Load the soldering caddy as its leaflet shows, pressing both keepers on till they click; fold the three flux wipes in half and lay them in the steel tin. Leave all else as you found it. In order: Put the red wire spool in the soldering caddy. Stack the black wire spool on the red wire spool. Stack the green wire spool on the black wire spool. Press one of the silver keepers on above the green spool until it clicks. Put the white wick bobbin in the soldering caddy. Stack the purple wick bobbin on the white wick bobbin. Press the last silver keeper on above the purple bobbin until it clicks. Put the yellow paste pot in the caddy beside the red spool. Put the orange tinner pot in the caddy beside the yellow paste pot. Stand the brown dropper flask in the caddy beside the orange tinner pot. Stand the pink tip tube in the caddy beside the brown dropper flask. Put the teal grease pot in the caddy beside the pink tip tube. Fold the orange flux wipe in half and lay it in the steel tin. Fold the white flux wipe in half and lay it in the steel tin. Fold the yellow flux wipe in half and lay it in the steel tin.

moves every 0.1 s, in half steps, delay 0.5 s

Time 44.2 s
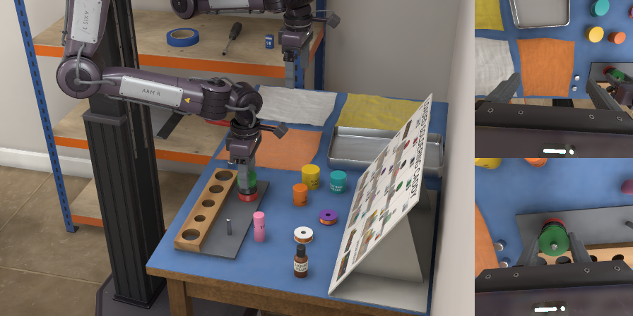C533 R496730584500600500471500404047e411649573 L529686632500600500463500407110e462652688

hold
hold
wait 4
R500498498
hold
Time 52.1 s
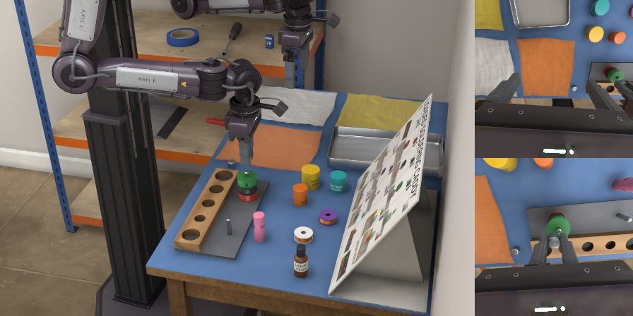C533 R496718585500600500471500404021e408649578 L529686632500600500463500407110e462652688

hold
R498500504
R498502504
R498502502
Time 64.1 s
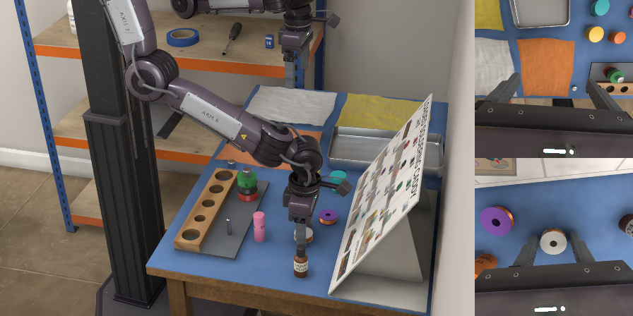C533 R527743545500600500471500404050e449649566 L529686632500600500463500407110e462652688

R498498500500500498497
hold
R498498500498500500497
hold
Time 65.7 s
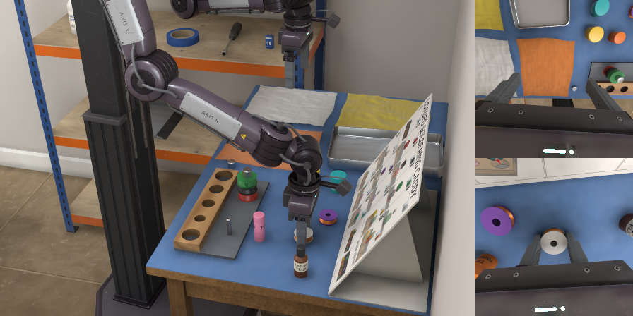C533 R527743545500600500471500404040e448649566 L529686632500600500463500407110e462652688

R498490502
R498482502
R498470500
R498456500
R498442502
R496432502
R492432502
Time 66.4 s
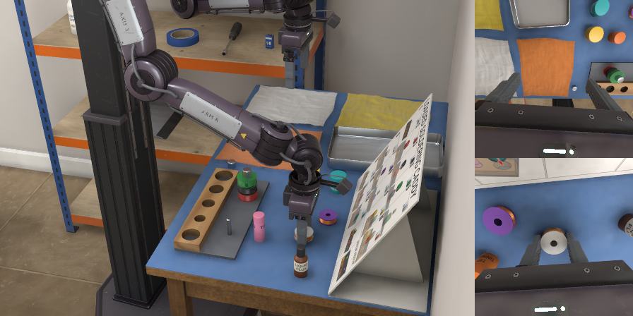C533 R527742545500600500471500404040e448649567 L529686632500600500463500407110e462652688

R482440503
R460464504
R438486505
R426496506
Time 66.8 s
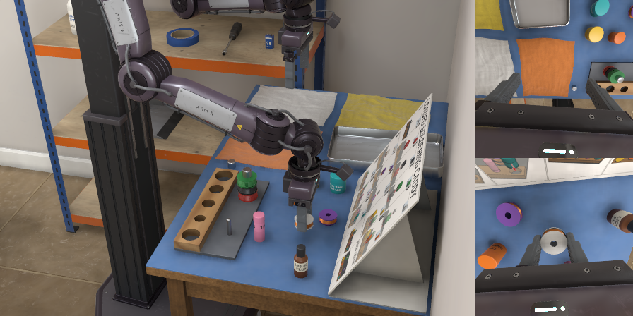C533 R527732545500600500471500404040e445650569 L529686632500600500463500407110e462652688

R422498504
R422500506
R424502506
R424500506
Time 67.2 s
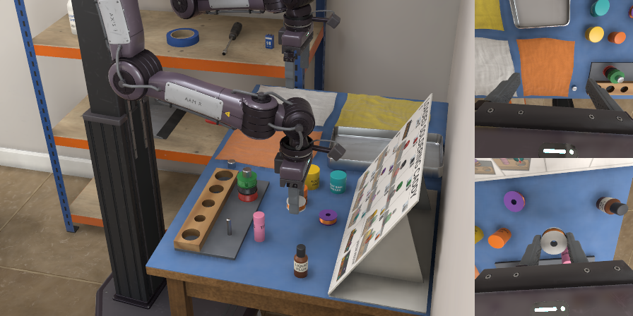C533 R521721546500600500471500404040e439652574 L529686632500600500463500407110e462652688

R426500506
R432506505
R440512505e458490506
R462524504
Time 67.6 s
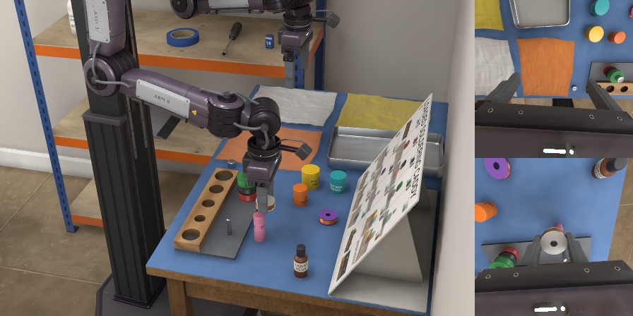C533 R504721546500600500471500404040e425652580 L529686632500600500463500407110e462652688

R484534501
R496530502
R500518502
R500506502
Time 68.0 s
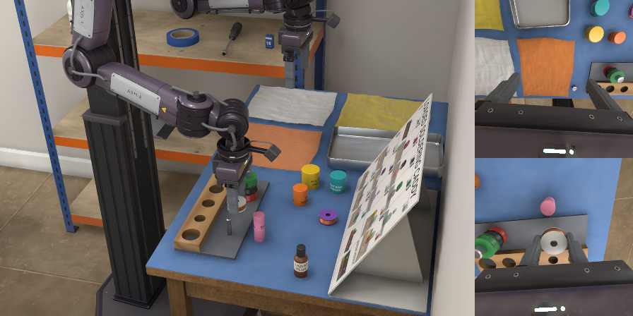C533 R489722548500600500471500404040e412650586 L529686632500600500463500407110e462652688

hold
hold
R498500502
hold
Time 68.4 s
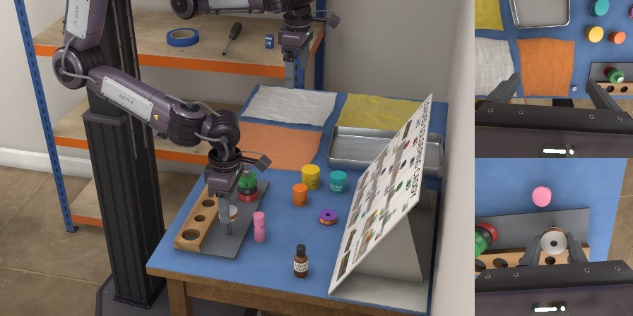C533 R485728548500600500471500404040e408649583 L529686631500600500463500407110e462652688

R498504500
R498506500
R498506502
R500506502
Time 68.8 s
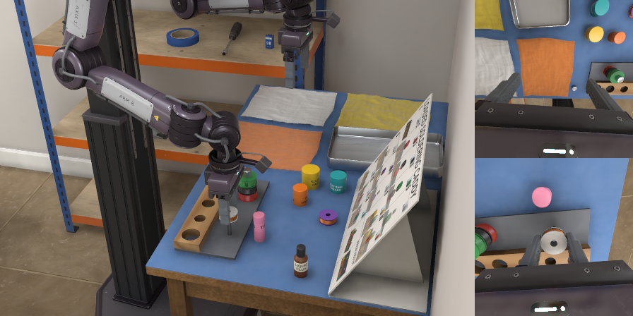C533 R485729548500600500471500404040e408649582 L529686632500600500463500407110e462652688

R498512502
R498516502
R500520502
R500524502
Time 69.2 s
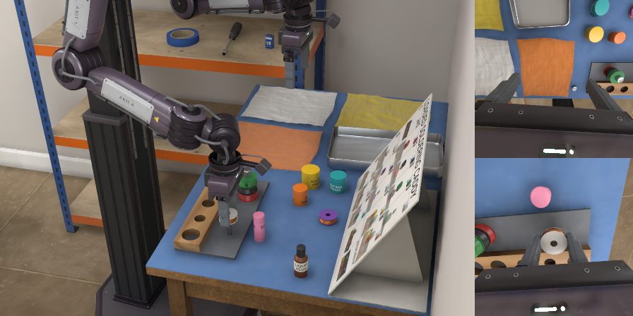C533 R485730547500600500471500404040e408649582 L529686632500600500463500407110e462652688

R498522500
R498520500
R498518502
R498516502
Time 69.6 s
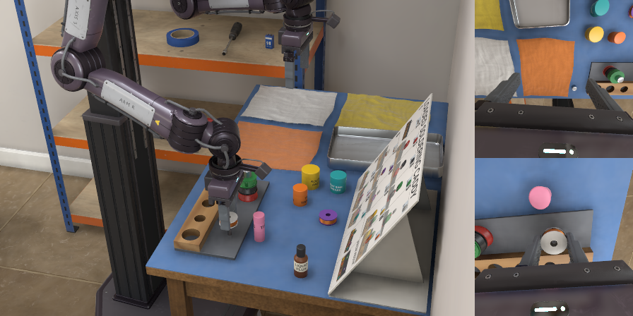C533 R485733548500600500471500404040e408649580 L529686632500600500463500407110e462652688

R500510502
R500504502
hold
R498500502
